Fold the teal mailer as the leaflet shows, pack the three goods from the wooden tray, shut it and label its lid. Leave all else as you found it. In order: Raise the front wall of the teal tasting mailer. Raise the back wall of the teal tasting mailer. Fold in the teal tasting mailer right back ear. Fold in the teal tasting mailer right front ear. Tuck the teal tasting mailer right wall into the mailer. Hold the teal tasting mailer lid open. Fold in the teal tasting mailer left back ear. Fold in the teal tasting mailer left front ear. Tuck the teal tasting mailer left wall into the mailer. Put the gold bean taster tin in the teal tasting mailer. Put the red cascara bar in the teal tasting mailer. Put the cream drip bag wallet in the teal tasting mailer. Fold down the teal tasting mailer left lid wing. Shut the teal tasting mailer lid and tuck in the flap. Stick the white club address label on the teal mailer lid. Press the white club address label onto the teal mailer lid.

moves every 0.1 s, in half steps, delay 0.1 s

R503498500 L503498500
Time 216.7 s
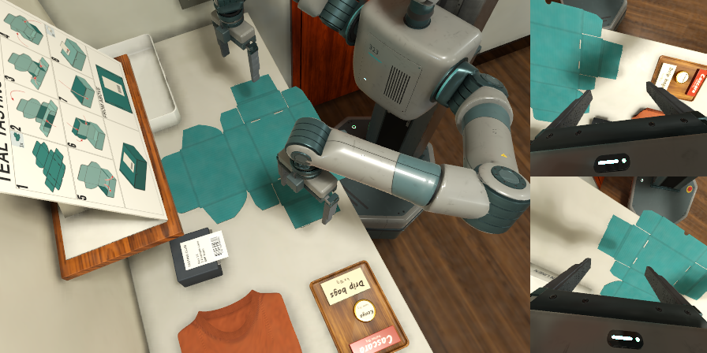C563 R464728458500600500567500426128e449676540 L508723346500600500567500426128e589668322

B498504497
B494513487
B489525475
B484538463
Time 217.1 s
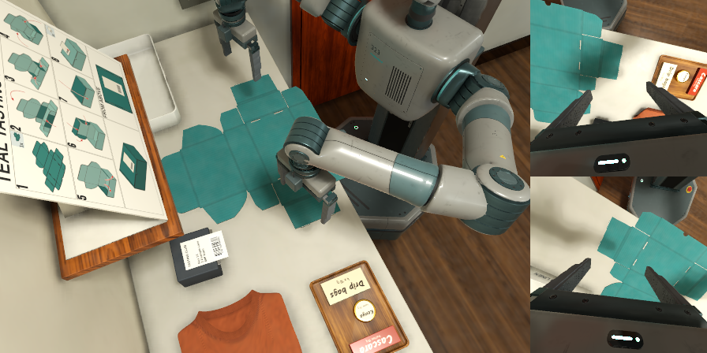C563 R465728459501600500566499425128e452676541 L507723347501600500566500425128e589668322

B480548455
B478555448
B477558444
B477558443
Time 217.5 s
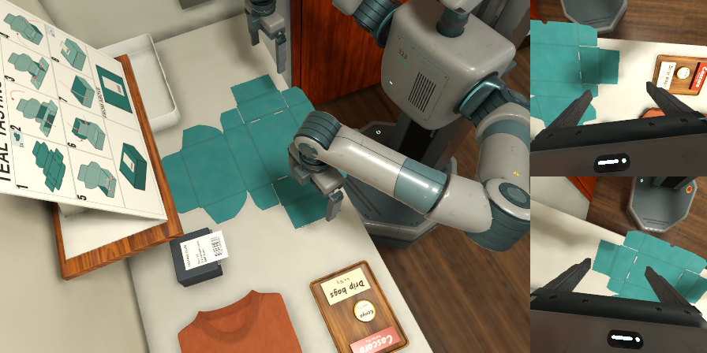C563 R487727467500600500554500416128e481676549 L513723350500600500554500416128e589668314

B478555446
B481548453
B484540461
B488529471
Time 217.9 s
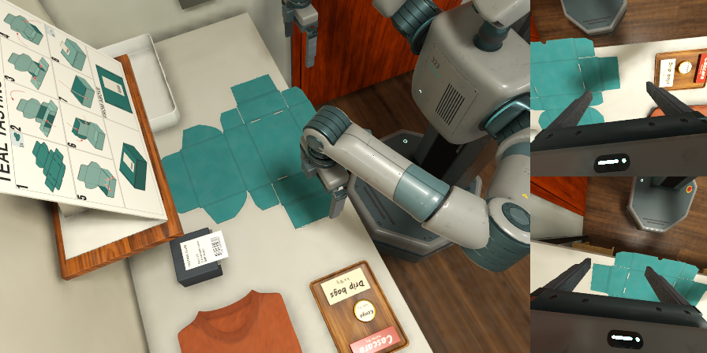C563 R510727472500600500541500409128e518677555 L517723352500600500541500409128e586668306

B493516483
hold
hold
hold
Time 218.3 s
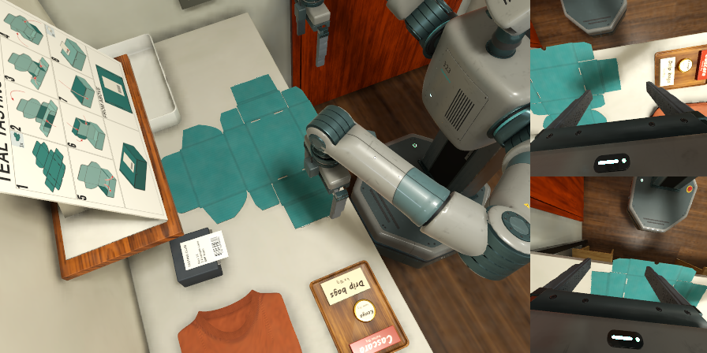C563 R516728473500600500537500407128e531676555 L518723353500600500537500407128e585668302

hold
hold
hold
hold
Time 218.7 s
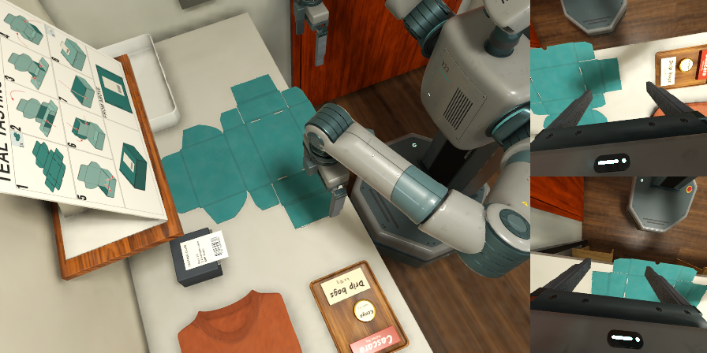C563 R516728474500600500537500407128e530676556 L518723353500600500537500407128e585668303

hold
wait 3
Re496496499 Le496498499
Re496492499 Le495494496
R503500500e496488502 L503500500e495490496
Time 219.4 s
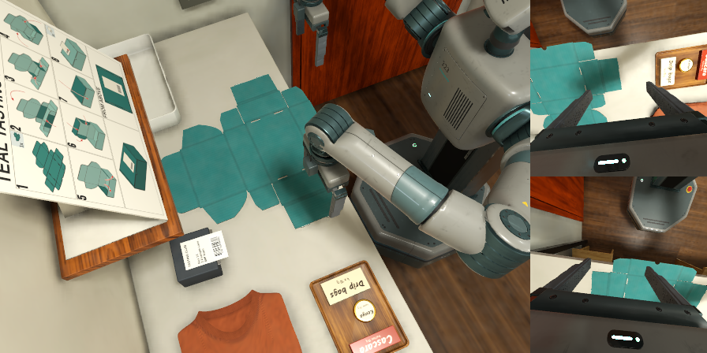C563 R516728474500600500537500407128e530676556 L518723353500600500537500407128e585668303

Re496486502 Le495490496
Re496484502 Le495488493
Re493482502 Le495486493
Re493478502 Le494482492
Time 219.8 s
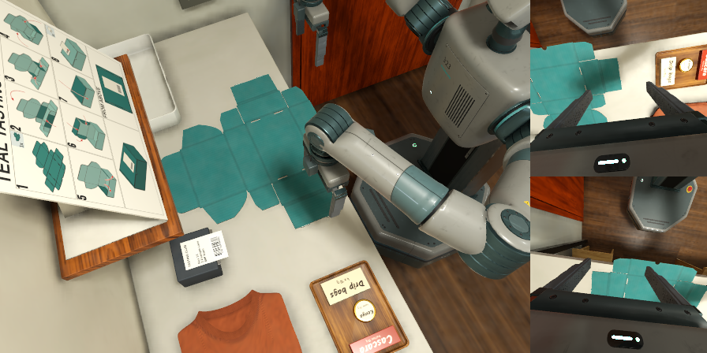C563 R516728474500600500537500407128e530674556 L518723353500600500537500407128e585666302

Re493476502 Le494480492
Re493474502 Le494478492
Re492472501 Le492478491
Re490470502 Le492476491
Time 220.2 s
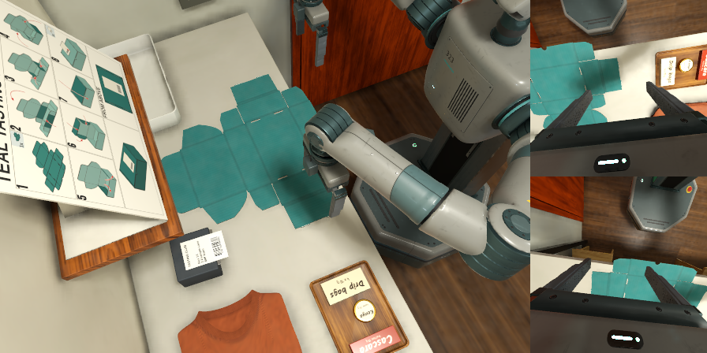C563 R516728474500600500537500407128e529671557 L518723353500600500537500407128e584662300

Re490468502 Le492474491
Re490468502 Le492472491
Re492466501 Le491472492
Re492466501 Le491474492
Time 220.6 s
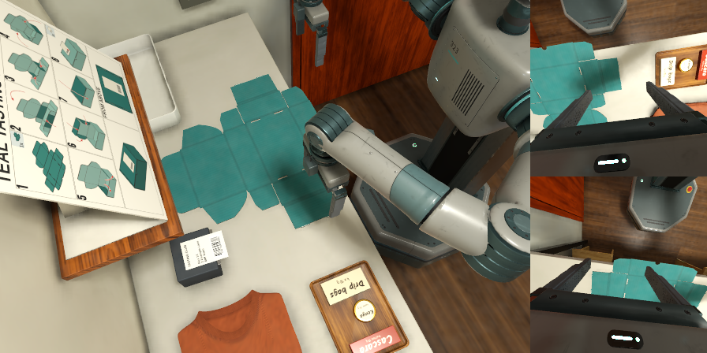C563 R515728474501600500537500407128e528666557 L518723353500600500537500407128e583658299

Re490466499 Le491474492
Re490466499 Le490474494
Re490466499 Le490474494
Re490466499 Le491474495
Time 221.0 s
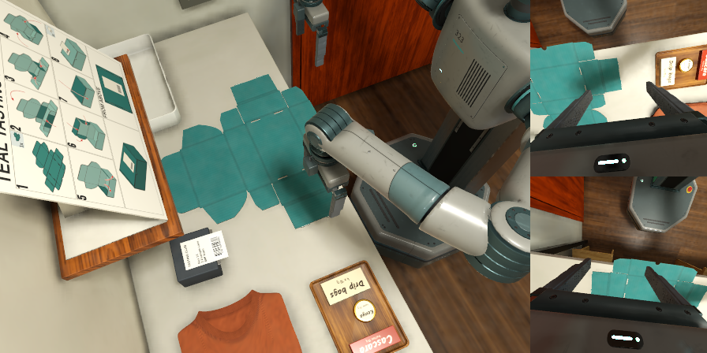C563 R516728474501600500537500407128e527660558 L518723353500600500537500407128e582653298

Re491466498 Le491474495
Re490468496 Le491474495
Re490466496 Le490474496
Re488466495 Le490476496
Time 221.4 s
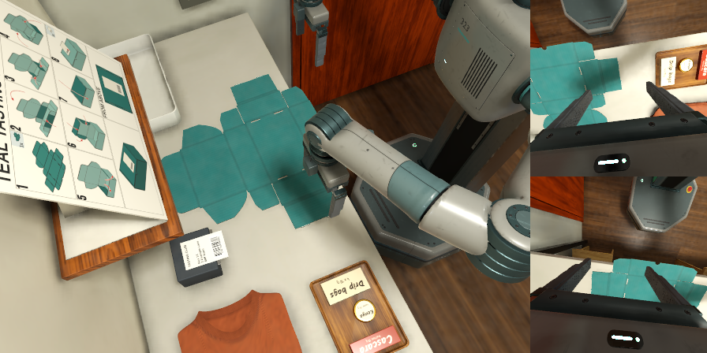C563 R515728474500600500537500407128e526655558 L518723353500600500537500407128e581649297

Re488464495 Le490474496
Re488464495 Le490474496
Re488462495 Le491472498
R504496498e488464492 Le490474499
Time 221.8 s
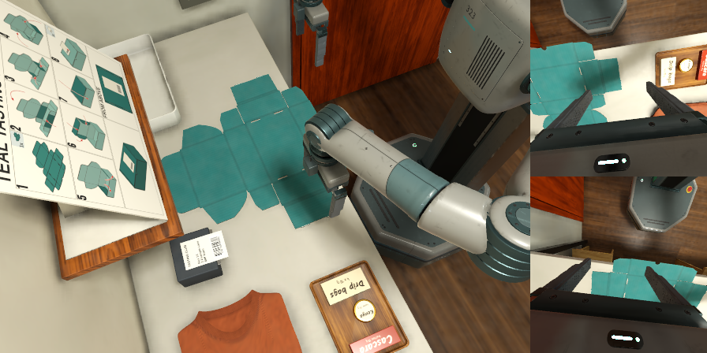C563 R515728474501600500537500407128e524649557 L518723353500600500537500407128e580644296

Re488466492 Le490476499
Re490470494 Le492480501
Re490474494 Le493482499
Re491478495 Le494486500
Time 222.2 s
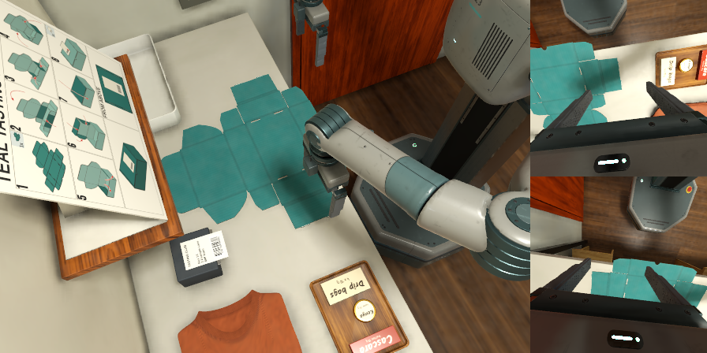C563 R516728474501600500537500407128e523644556 L518723353500600500537500407128e579640296

Re492482493 L503496500e494488500
Re494484495 Le494490500
Re495488496 Le496492499
hold
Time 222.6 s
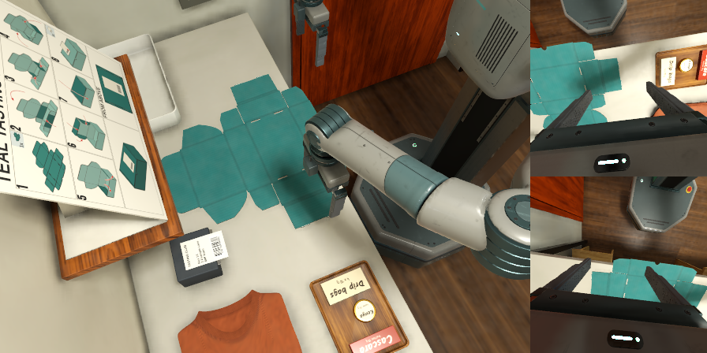C563 R516728474500600500537500407128e522641556 L518723353500600500537500407128e578637296

R503496500e495492496 Le496496502
hold
hold
hold
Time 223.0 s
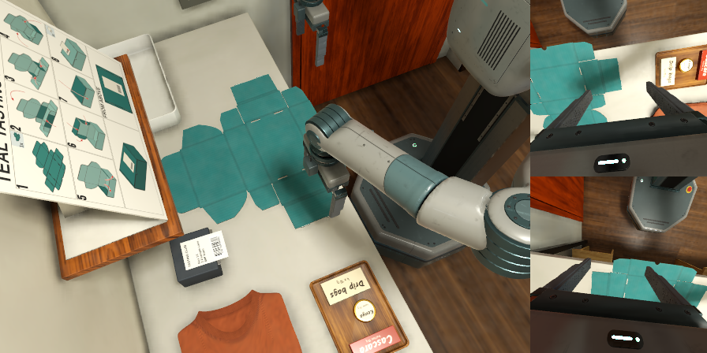C563 R516728474500600500537500407128e522639556 L518723353500600500537500407128e578636296

hold
R505518470493528505488 L478522540512472495479
R508540443486556507476 L454546582525444490460
R511560421482580508500 L435568619534422485465
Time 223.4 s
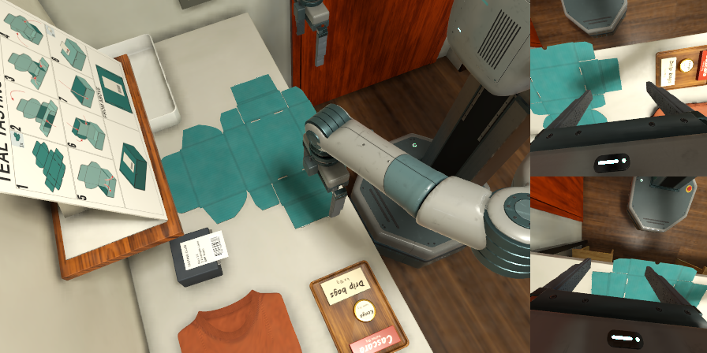C563 R516728474500600500536500407128e521639555 L518723353500600500538500407128e577637296

R509566414479590508488 L426576629539412483474
R511566414476592509500e450546435 L424578635541408483500e440592556
R514566417476594509488 L425576637541408483479
R516566421475594510500 L427576638541408483500
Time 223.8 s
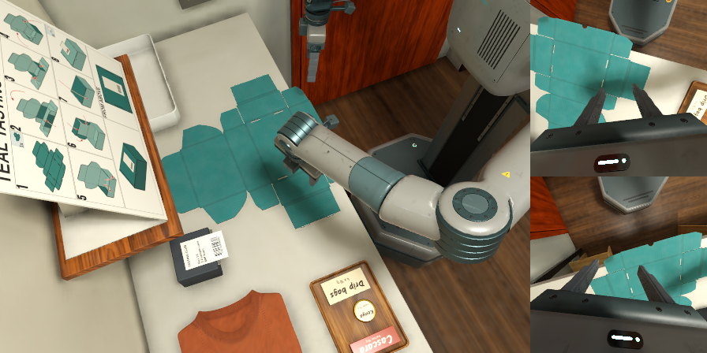C563 R516737462494600492496492400092e514645547 L507734371505598519571510431064e566650305

R518566422475594510488 L425576637542408486479
R518566425475594510500 L424578635542406486500e468594557
R519566426478594510488 L424578635542406486479e470590561
R520566429478594510500 L425578637543406484500
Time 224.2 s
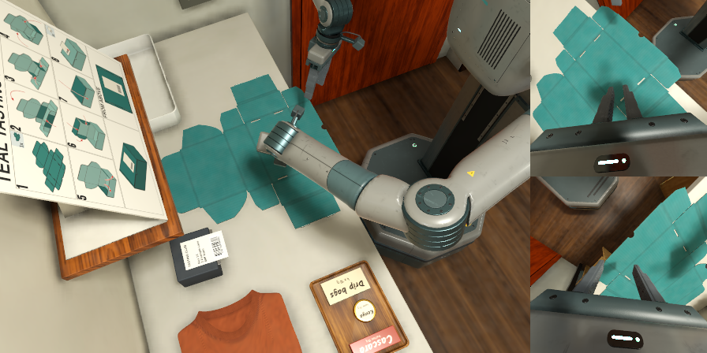C563 R519749449481597486444478420068e507658534 L494748395497590543598512483021e560664314

R521564433478590510500e479618396 L429574629540412485500
R518546452482566508500 L449552594531436490500
L471526554517462496500
R508508488495516503500 L490508520
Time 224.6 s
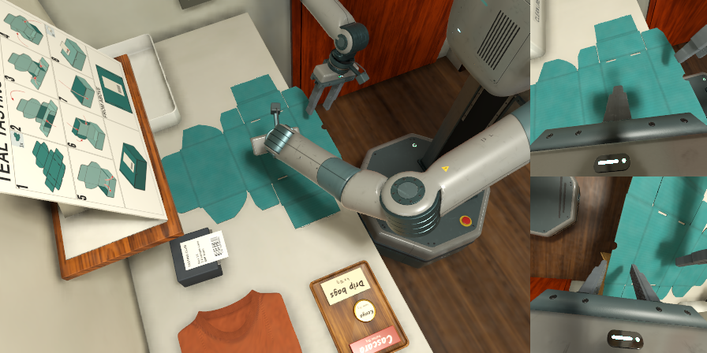C563 R521760438470595487415467458056e503676519 L482760415481581556595501531000e556676324

R505500497
L502498501502498501500
hold
hold
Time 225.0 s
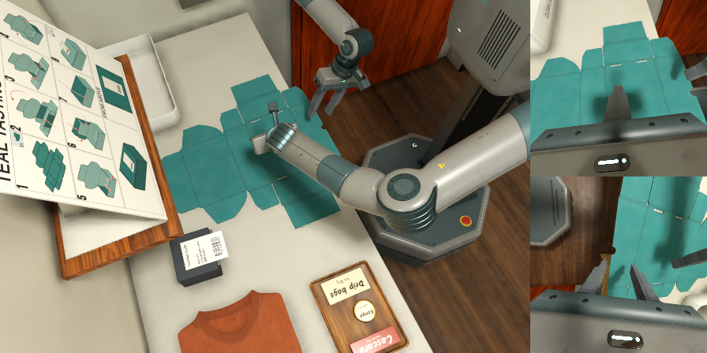C563 R522761437468594487413465464056e503679517 L481761418477579557593500538000e555677326

hold
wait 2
R503496500 L504496498
L507496498
hold
